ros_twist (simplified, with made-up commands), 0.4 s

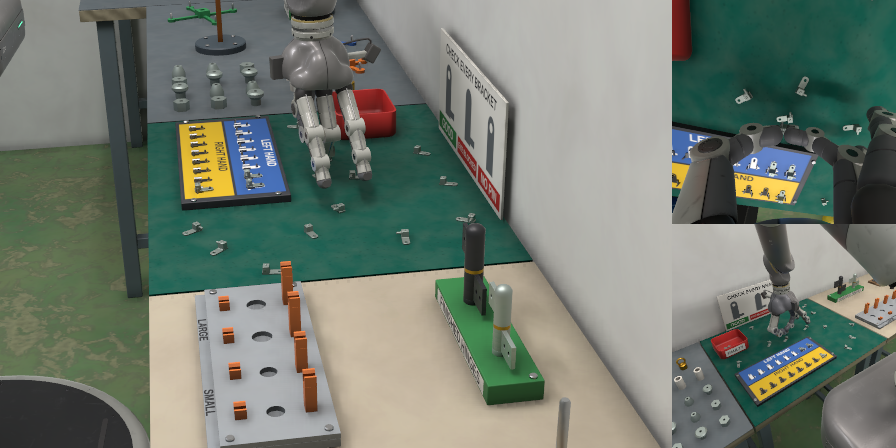R 600 -31 823, 1 -1 -100, 28 -96 2, 1, tips 0 -14 158, 30 111 167, 0 10 160, -30 111 168. Camera 521 -1571 1446, 6 90 -43, 100 -8 -2

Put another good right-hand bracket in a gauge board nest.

twist: {linear: {x: -0.230, y: -0.022, z: 0.006}, angular: {x: -0.03, y: -0.02, z: 1.74}}
gripper: {position: 0.000}
thumb: {thumb_x: 0.000, thumb_y: 0.000, thumb_z: 0.000}
index: {index_x: 0.000, index_y: 0.000, index_z: 0.000}
middle: {middle_x: 0.000, middle_y: 0.000, middle_z: 0.000}
ring: {ring_x: 0.000, ring_y: -0.004, ring_z: 0.001}
